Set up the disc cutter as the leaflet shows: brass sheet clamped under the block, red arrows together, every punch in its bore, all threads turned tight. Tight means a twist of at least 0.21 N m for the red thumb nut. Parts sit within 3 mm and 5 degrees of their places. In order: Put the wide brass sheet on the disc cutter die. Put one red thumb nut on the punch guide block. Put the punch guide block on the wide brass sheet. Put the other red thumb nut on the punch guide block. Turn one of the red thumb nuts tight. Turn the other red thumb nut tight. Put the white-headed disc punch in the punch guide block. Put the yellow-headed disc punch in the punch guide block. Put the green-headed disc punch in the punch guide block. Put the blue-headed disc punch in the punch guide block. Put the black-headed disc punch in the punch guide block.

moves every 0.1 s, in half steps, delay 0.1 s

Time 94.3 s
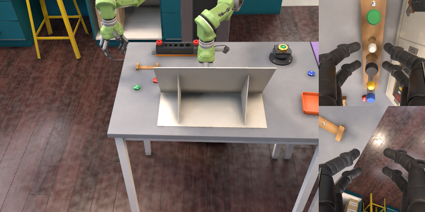C545 R431750585500600500412500453039t518473647i518527647m482527647r482473646e464710651 L528759554500600500493500400038t518527647i518473647m482473647r482527646e559713623

hold
Lt500486500i500510501
Lt500484500i500509501
Li500510500
Li500509499
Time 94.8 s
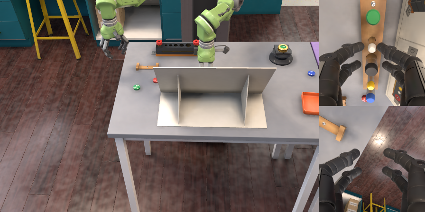C545 R431750585500600500412500453039t518473647i518527647m482527647r482473646e464710651 L528759554500600500493500400014t518512647i518482648m482473647r482527646e559713623

Lt500499500i500507499
Li500506499
Lt500499499i500508498
Lt500498498i500510497
Lt500496498i500511497
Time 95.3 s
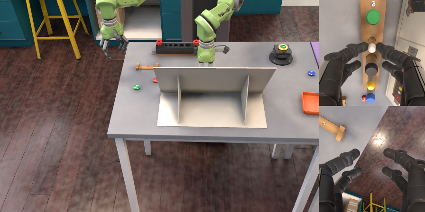C545 R431750585500600500412500453039t518473647i518527647m482527647r482473646e464710651 L528759554500600500493500400009t518514647i518488647m482473647r482527646e559713623

Lt500494498i500511497
Lt501491497
Lt501489497i500509496
L501496502
L501478502
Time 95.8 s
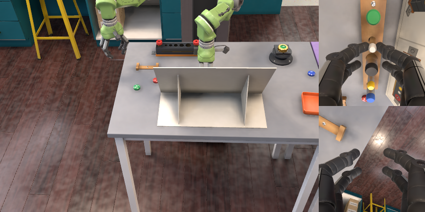C545 R431750585500600500412500453039t518473647i518527647m482527647r482473646e464710651 L528759554500600500493500400008t519512647i518488648m482473647r482527646e559713623

L502458504
L498444505
L491438513
L470440531
R501498502 L449452552
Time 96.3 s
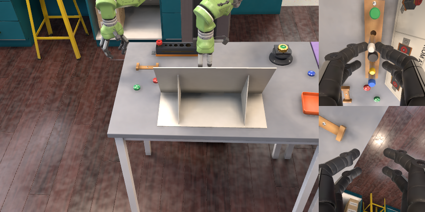C545 R432750585500600500412500453039t518473647i518527647m482527647r482473646e464710651 L525746557499600500493500400008t519511647i518487648m482473647r482527646e558706623

L430472569
L419490579
L416500582
L418500581
L420500580
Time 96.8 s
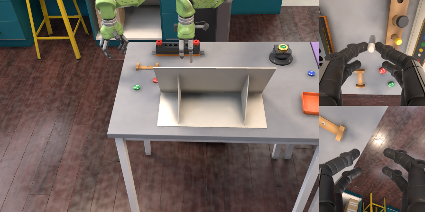C545 R431750585500600500412500453039t518473647i518527647m482527647r482473646e464710651 L505743576500600500493500400008t519511647i518487648m482473647r482527646e551706633

L420500580
L424502579
L432502577
L442504575
L454506574
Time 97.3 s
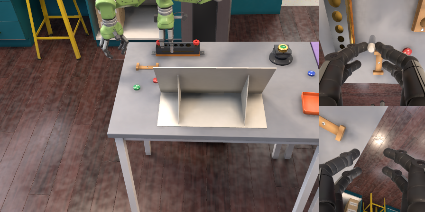C545 R431750585500600500412500453039t518473647i518527647m482527647r482473646e464710651 L485744595500600500494500400008t519511647i518487648m482473647r482527646e543708640

L471510571
L488512565
L497512556
L504512547
L504506529
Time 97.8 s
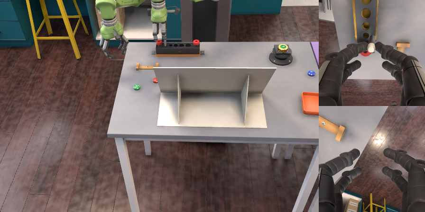C545 R431750585500600500412500453039t518473647i518527647m482527647r482473646e464710651 L481747610500600500494500400008t519511647i518487648m482473647r482527646e543711646

hold
hold
L503500501
hold
L503500503
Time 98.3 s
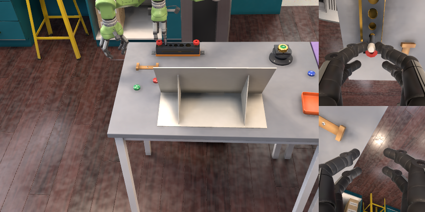C545 R431750585500600500412500453039t518473647i518527647m482527647r482473646e464710651 L481748612500600500493500400008t519511647i518487648m482473647r482527646e544712648

L503500503
L503502503
L503504501e501498497
L503506501e502496499
L503506501e502498499
hold
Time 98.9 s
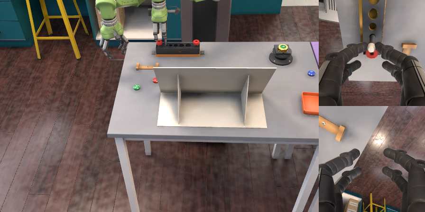C545 R431750585500600500412500453039t518473647i518527647m482527647r482473646e464710651 L481749612500600500493500400008t519511647i518487648m482473647r482527646e544712649

L503504503
hold
hold
L503496501t498501499i500503498
L503492501t497501499i500505497
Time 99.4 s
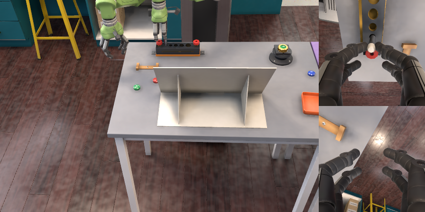C545 R431750585500600500412500453039t518473647i518527647m482527647r482473646e464710651 L481749612500600500493500400009t519512647i518487647m482473647r482527646e544712649

Li500507497
L503494503t499498499i500507497
L503496503t501495498i500508497
Lt502492498i500507498
hold
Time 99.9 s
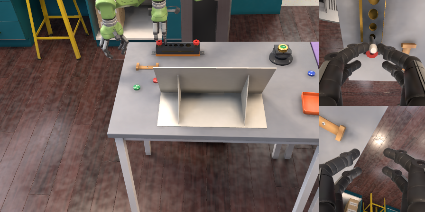C545 R431750585500600500412500453039t518473647i518527647m482527647r482473646e464710651 L481748612500600500493500400009t518513647i518488646m482473647r482527646e544712649

L505498498
L507500497t500498500i500501500
L507500497t500498499i500503499
Lt500497499i500504499
L503500501t500496498i500507497
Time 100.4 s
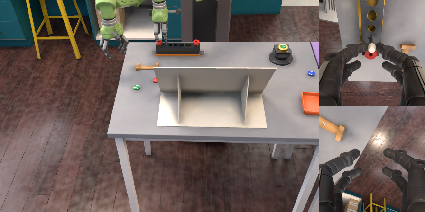C545 R431750585500600500412500453039t518473647i518527647m482527647r482473646e464710651 L482748611500600500493500400010t518512647i518487647m482473647r482527646e545712648

Lt500495498i500508497
L503504501t501494497i500510496
L503504501
L503504503
L503502503
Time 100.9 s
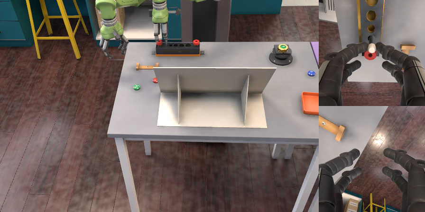C545 R431750585500600500412500453039t518473647i518527647m482527647r482473646e464710651 L482749611500600500493500400008t519512646i518487647m482473647r482527646e545712648

Le503472503
Le503472503
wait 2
L503496501
L503490503
hold
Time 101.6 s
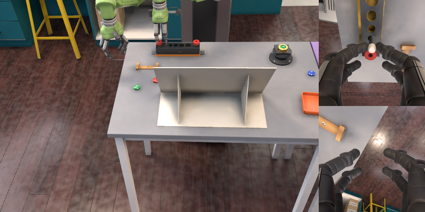C545 R431750585500600500412500453039t518473647i518527647m482527647r482473646e464710651 L482749611500600500493500400009t519512646i518488647m482473647r482527646e545712648

hold
hold
L499498503
Re499502498 L496498506e496490502
Le497490499
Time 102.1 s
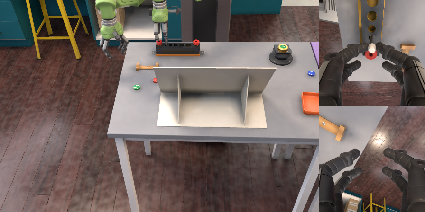C545 R431750585500600500412500453039t518473647i518527647m482527647r482473646e464710651 L482748612500600500494500400009t519512646i518488647m482473647r482527646e545712649

L502500504
hold
L503502501
L503504501
L503506501
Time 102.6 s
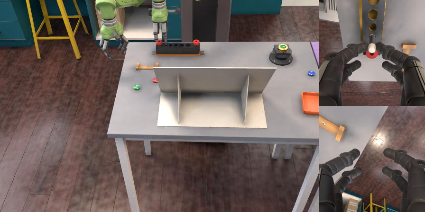C545 R431750585500600500412500453039t518473647i518527647m482527647r482473646e464710651 L481749612500600500493500400009t519512646i518488647m482473647r482527646e545711649

hold
hold
hold
L503506503
L504516500
